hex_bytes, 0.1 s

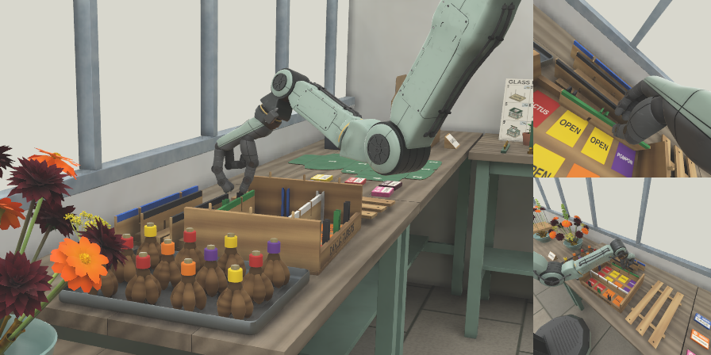R -67 353 1658, 0 100 0, -94 0 33, 18, tips 20 36 148, 30 73 149, 8 73 149, -13 48 79. Base. Camera 467, 0 20 98, 100 -1 0

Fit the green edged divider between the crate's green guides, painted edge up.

7FF80180C800800800DCA8018177FC8007E87FB7FF7E97FC800800800800800800
